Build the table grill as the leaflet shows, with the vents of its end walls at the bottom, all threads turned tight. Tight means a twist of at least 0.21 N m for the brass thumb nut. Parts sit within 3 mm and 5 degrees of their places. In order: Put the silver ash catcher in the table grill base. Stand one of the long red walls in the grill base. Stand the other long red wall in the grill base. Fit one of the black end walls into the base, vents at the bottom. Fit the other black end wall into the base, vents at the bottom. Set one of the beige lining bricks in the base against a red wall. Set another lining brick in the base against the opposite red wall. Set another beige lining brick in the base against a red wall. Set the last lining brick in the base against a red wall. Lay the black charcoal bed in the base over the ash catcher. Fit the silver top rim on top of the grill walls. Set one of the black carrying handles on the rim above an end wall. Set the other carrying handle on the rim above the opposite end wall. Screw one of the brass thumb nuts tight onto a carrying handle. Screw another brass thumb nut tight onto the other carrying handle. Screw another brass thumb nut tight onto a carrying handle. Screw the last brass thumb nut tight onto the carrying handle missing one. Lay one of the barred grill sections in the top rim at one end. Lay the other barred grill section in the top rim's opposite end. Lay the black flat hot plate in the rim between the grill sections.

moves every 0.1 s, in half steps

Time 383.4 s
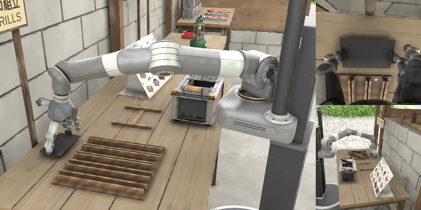C525 R407673541484599507525497597136t500417677i530597675m500577680r470599674e510581508

R562392524i500498501m500451500r500496501
R577402534
R589418547
R596432556
R602444559502496498500e554422495
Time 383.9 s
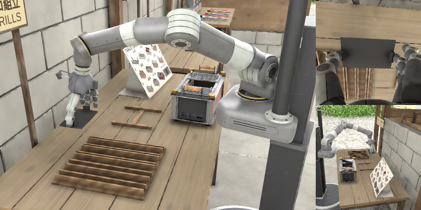C525 R428649552483598506524498597137t500418677i530595676m500578680r470595676e523555502

R605454561502490498500
R607462565500480500500
R608468569500466500500
R608470571500456500500
R608472569498450500500e560418575
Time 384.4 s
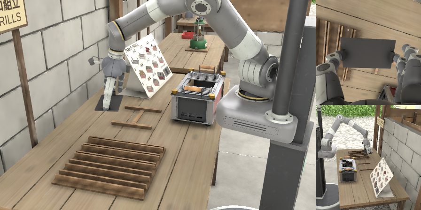C525 R457641570481598502499498600137t500418677i530595676m500578680r470595676e540532511

R605472567498446500500
R601474566498446500500
R597474562498446500500
R595474562498446500500
R595474562496444501500
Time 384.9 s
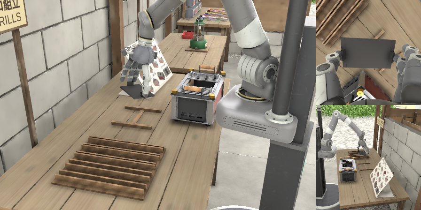C525 R484635587481598490449499586137t500418677i530595676m500578680r470595676e557515534

R597474564496444501500e540480559
R599474566496446501500
R601472566498448498500
R604472569498452498500
R604472569498456498500
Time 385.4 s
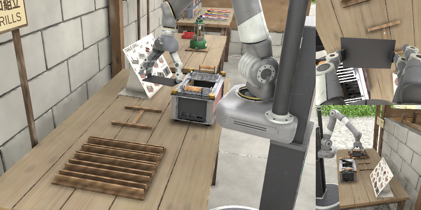C525 R512629605488597479413500549137t500418677i530595676m500578680r470595676e568510549

R606474569498466498500
R606474569498480498500
R606478569500492498500e503500522
R608488569e493504523
R601508564499500496500e480512535
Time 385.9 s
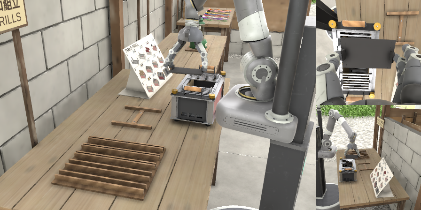C525 R541624623492597476405500533137t500418677i530595676m500578680r470595676e571510556

R595532560
R570550545
R535554524
R511538509
R502514502
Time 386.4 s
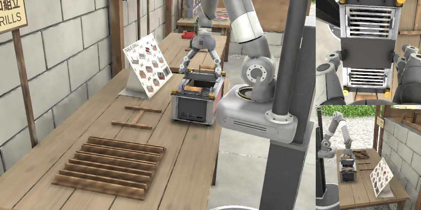C525 R557636633493597475405502532137t500418677i530595676m500578680r470595676e562515567

R502498500502500500500
hold
hold
hold
R500496500
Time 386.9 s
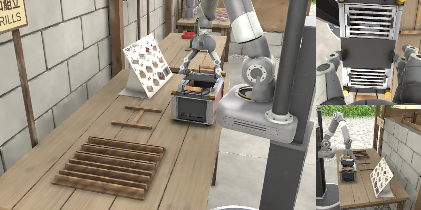C525 R557636633493597476405502532137t500418677i530595676m500578680r470595676e562515567

R498494500
hold
hold
hold
R502510500498500500500
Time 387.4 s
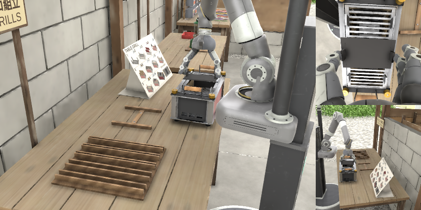C525 R557636633493597476405501532137t500418677i530595676m500578680r470595676e562515567

R502524500
R500526500
R500518500
R501508506
R497502510
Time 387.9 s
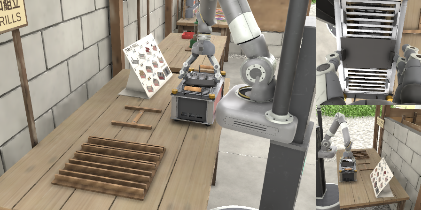C525 R557643634493597475405502532137t500418677i530595676m500578680r470595676e558518571

R497500504506500501500
R500502498512500502500e509488477
R502504498512500502500
R501504496508500501500
hold
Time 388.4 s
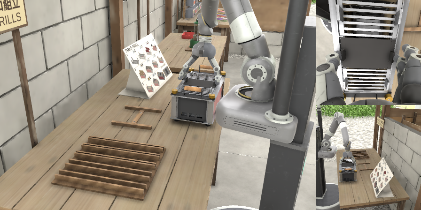C525 R557644633492598483405498533137t500418677i530595676m500578680r470595676e560516567

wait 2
R500500500t500525504m500462503r500499501
R502498500t500508502m500487503r500499500
R502496500t500499500m500501500r500500499
R500496500t500498500m500502500r500501500
Rt500497500m500502500r500501500
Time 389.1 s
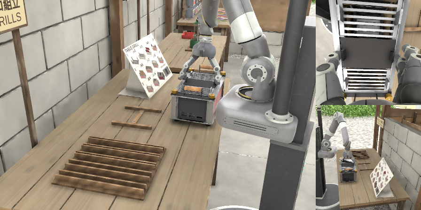C525 R557644633492598483405498533142t500416677i530595676m500581679r470595675e560516567

Rt500497501m500502501
Rt500498500i500502499r500501499
Rt500498500i500512494m500502500r500512494
R500496500t500498499i500518490m500503499r500520489
R502476504i500522486r500517490
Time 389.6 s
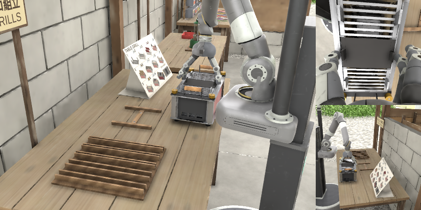C525 R557643633492598483405498533148t500412677i530605671m500584680r470606670e560515567

R503452508m500503499r500515490
R506428511i500511491m500502499r500511491
R506412515i500506494
R506404517i500504496r500503497
R504404516i500503498r500505496e541486477
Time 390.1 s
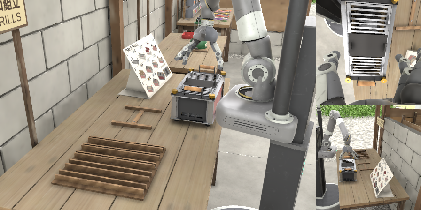C525 R558623637492598484405497533152t500411676i530623658m500587678r470619662e572510561

R500406502e549486474
R494412487r500505496e565484473
R493428479r500502498e570486477
R493448477e562490484
R494474485e535496491
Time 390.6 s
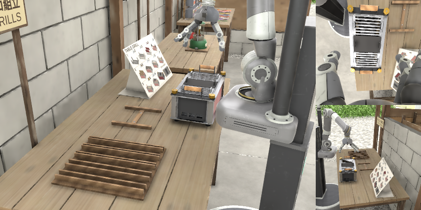C525 R557602634492598484406497533152t500411676i530625657m500587678r470623659e590506554

R497492494e508498497
Rr500503497e496500501
hold
R500500500500500500500
hold
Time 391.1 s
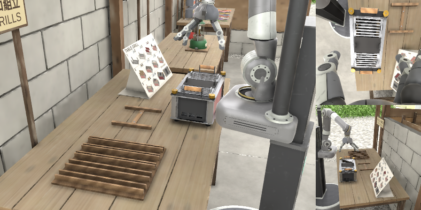C525 R557601633492598483405498533152t500411676i530624657m500587678r470622659e591506554

hold
hold
hold
hold
hold
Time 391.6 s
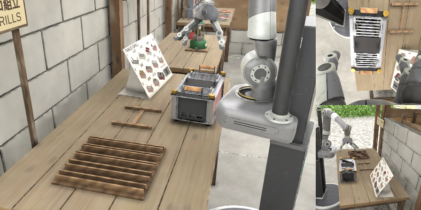C525 R557601633492598483405498533152t500411676i530624657m500587678r470622659e591506554

done
